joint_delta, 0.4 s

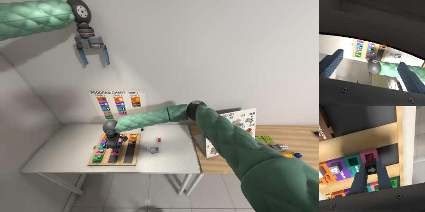R joints 72 0 -101 96 -105 75 8, 531 308 68, -10 10 -99, -100 -1 10, 19. L joints 121 55 -105 100 109 -98 44, 756 351 575, 0 0 -100, 0 -100 0, 110. Torso joints 751. Camera 151 8 760, 77 0 -63, 0 -100 0

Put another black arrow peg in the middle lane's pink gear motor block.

R496500497497496497500481 L500500500499500500499500
